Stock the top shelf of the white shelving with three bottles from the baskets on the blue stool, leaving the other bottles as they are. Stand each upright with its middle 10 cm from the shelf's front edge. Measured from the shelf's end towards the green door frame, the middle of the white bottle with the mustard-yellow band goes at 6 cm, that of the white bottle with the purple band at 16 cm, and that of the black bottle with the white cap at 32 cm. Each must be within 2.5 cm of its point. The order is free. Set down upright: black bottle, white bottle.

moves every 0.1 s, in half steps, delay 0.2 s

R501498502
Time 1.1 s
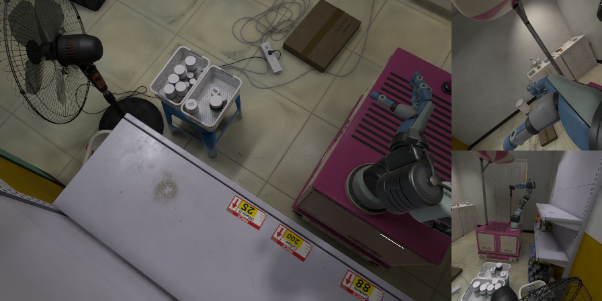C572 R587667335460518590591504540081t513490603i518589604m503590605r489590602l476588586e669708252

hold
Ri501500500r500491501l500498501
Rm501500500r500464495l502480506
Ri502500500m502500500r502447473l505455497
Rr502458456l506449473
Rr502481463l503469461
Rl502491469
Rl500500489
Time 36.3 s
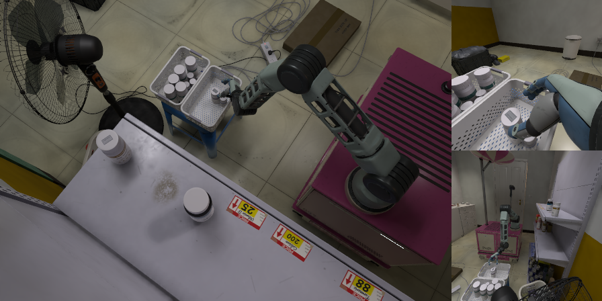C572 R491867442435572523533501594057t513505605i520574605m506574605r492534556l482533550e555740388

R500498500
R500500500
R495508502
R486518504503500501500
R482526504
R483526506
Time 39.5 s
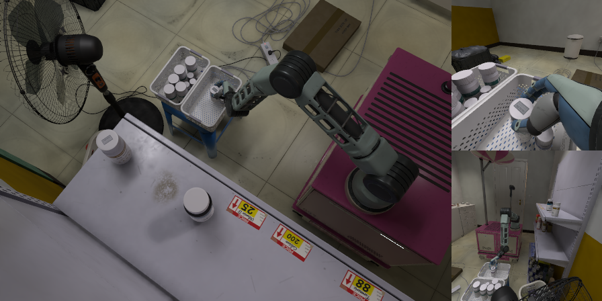C572 R484870444434572524534499594034t512514605i520561605m505561605r492533549l482533545e551746388

R487392482500488500500e538422468
R488390473500486500500
R490388467498484501500
R492394462498484501500r499501499l500501499
R493394459500484500500
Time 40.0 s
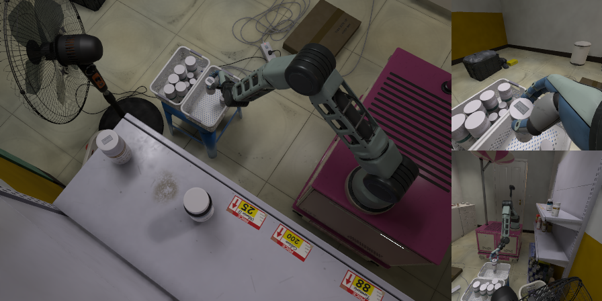C572 R481843440433572518525499597034t512514605i520561605m505561605r492534548l482534544e560725380

R493398455500486500500
R494398452500488500500e544440447
R494398448500488500500
R494402448500490500500
R492404444500492500500
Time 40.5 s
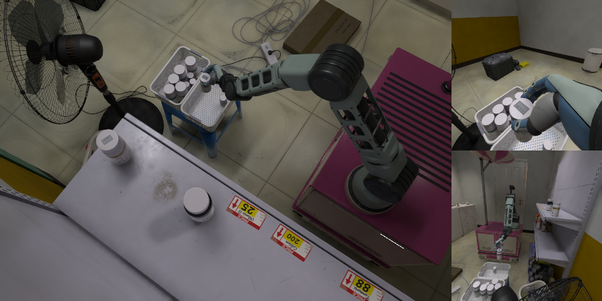C572 R478815428431572508511500599034t512514605i520561605m505560605r491535547l482535543e572706365

R493402442500494500500
R495404441500496500500e541460435
R496404436e544464443
R496408438500498500500
R495406434
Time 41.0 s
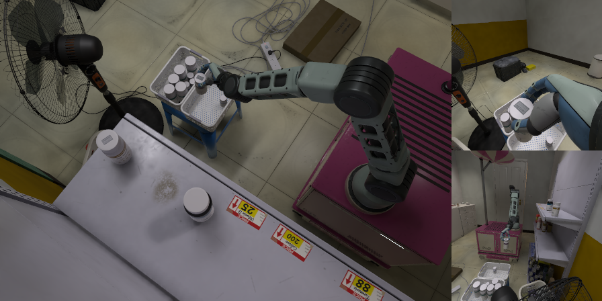C572 R476789412430572503504500600034t512514605i520561605m505560605r491535547l482535543e583693347

R495408434
R497408434
R497406434
R495410434500498500500
R494408433
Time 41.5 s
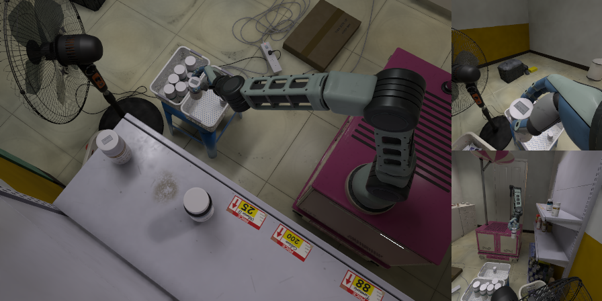C572 R474765394430572503503500600034t512514605i520561605m505560605r491535547l482535543e595686335

R497408434
R495408434498498501500
R493408435498496501500
R493408435500496500500
R493408435500494500500
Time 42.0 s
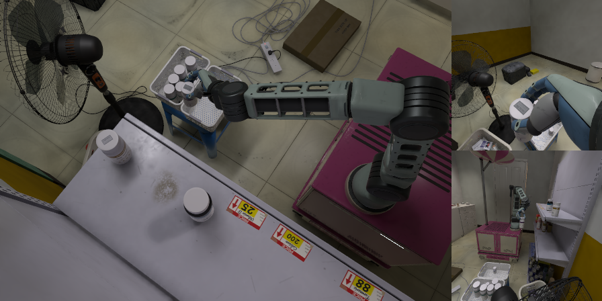C572 R472741376430572501502500600034t512514605i520561605m505560605r491535547l482535543e605682329

R491408436500494500500
R488410435500494500500
R486410434500492500500
R484412430500490500500
R481418428501490502500
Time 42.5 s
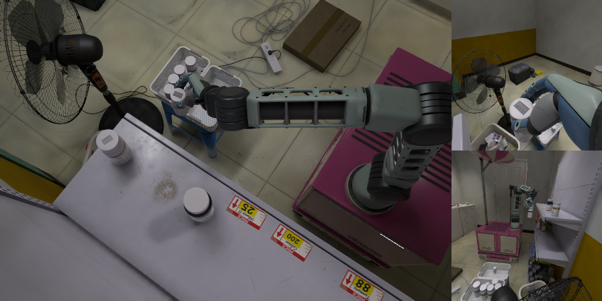C572 R469717358431572498497500600034t512514605i520561605m505560605r491535547l482535543e608681325

R478424422501490502500
R475432419500488500500
R471442412500488500500e460510498
R469454406501488502500
R469474406499488503500
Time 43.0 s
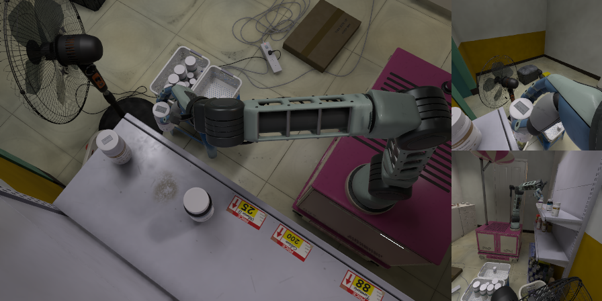C572 R463696338431572491487500599034t512514605i520561605m505560605r491535547l482535543e603683323

R470498404498486501500
R476524421500486500500t501525494i499487497m500489497r500501500
R485548447500488500500
R493558475500492500500
R500552489501494502500
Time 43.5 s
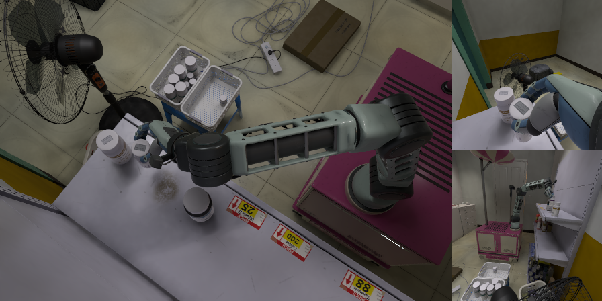C572 R454693313433572483476500597034t512514605i520561605m505561605r491535547l482535543e592686321

R504540498
R505528502
R503518503
R503512501
R504506500
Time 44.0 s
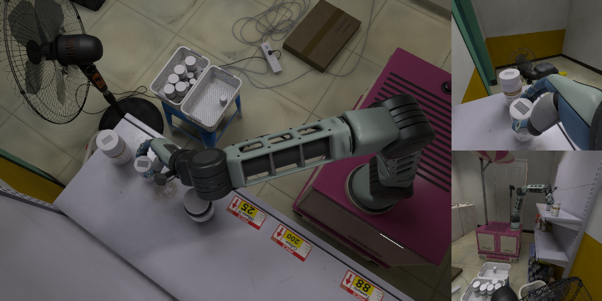C572 R452706309433572480471500596034t511514605i520561605m505561605r491536547l482535543e593685321

hold
hold
hold
R502502499t501513498i499493499m500494499
R502504499t499500500i500499500m500499500
Rt500499500i500501500m500501500
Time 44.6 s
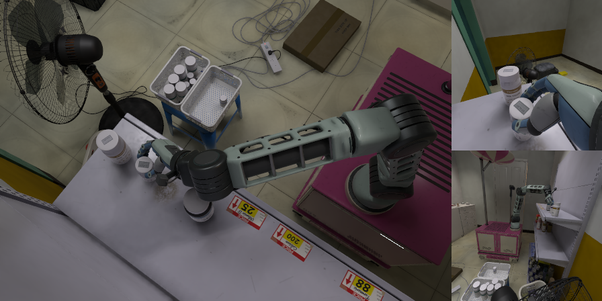C572 R453708309433572480471499596034t512514605i520561605m505561605r491536547l482535543e594685321

R502500499t499498500i500503500m500503500
Rt499497500i500504500m500504500
Rt500493500i500508500m500508500r500500501l500500501
Rt501493500i500509500m500509500r500497503l500498504
Rt501496500r500498505l500499503
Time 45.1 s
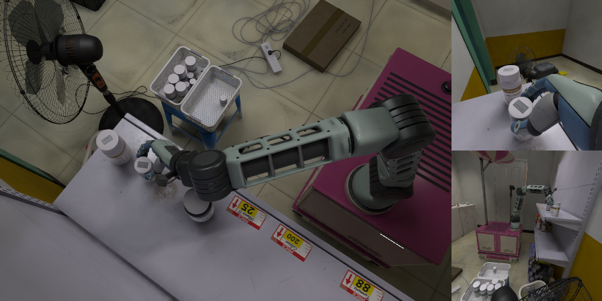C572 R452708309433572480471500596041t512511605i520564606m506564605r491536547l482535543e594685321

Ri499503500r500499503l501498503
R507492501r500500502l501499504
R518478505r500500502
R528462509
R541446512r500500502
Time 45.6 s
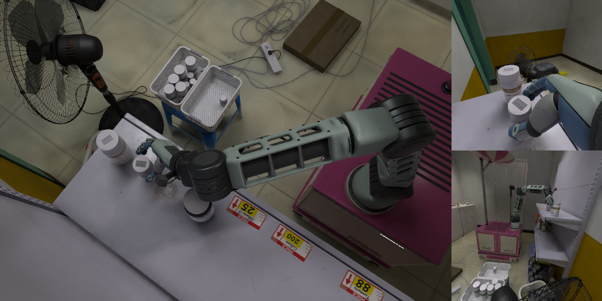C572 R452708309433572480471500596056t512505605i520573606m506573605r491534552l482532547e594685321

R551442516t500493500i500508500m500508500r500500502
R569442522t500485499i500516499m500517500
R581454525
R586462525497500499500r500500501
R579470524
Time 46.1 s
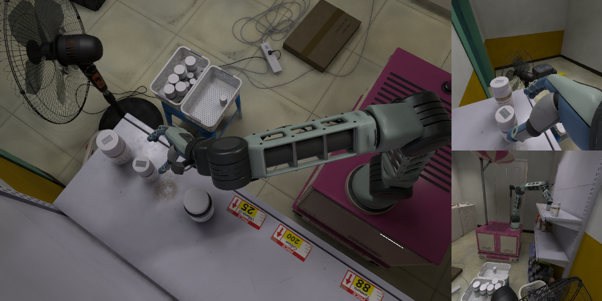C572 R464696313433572480471500596072t512497605i520582606m506581606r492534555l482532550e605682321

R566476521500500500500
R555480519
R544484515
R533488509
R517492503
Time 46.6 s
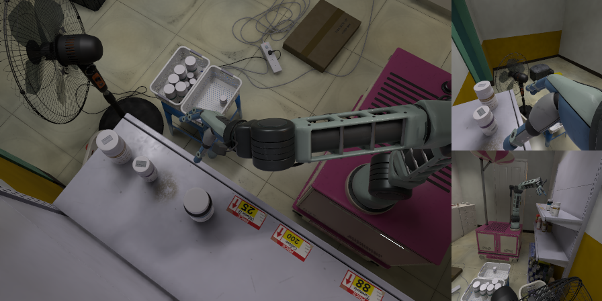C572 R483688318433571480471500596081t512490603i520588605m506590605r492534555l482532550e625679318

hold
hold
hold
hold
hold
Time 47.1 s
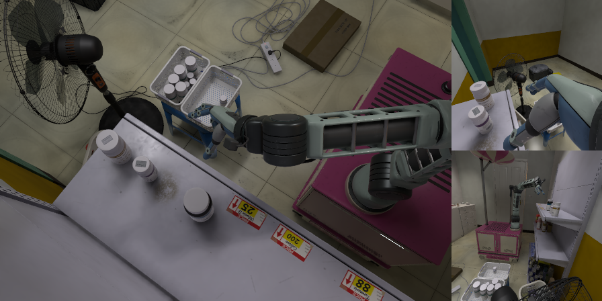C572 R487687319433572480471500596081t512490603i520588605m506590605r492534555l482532550e628679318

hold
hold
hold
hold
hold
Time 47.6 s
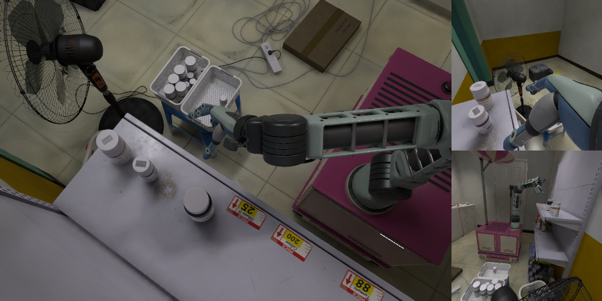C572 R487687319433572480471500596081t512490603i520588605m506590605r492534555l482532550e628679318

done
